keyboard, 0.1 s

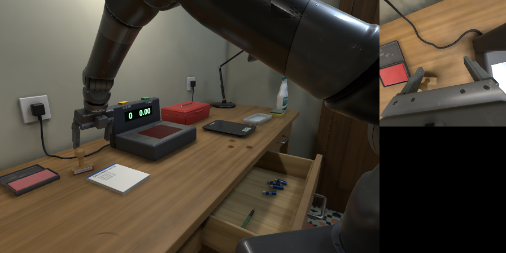R -326 265 704, -28 94 20, 59 0 81, 100. Camera 480, 0 29 96, 100 0 0

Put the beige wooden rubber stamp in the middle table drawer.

> a4 r3 s7
